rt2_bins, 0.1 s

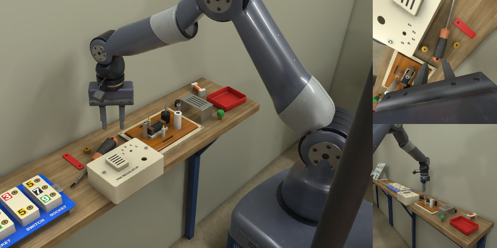R 555 222 85, 1 1 -100, 54 84 1, 35. Base. Camera -242 671 720, 61 -55 -57, -64 -76 4

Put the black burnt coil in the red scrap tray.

0 125 109 132 128 129 99 175 128 128 128
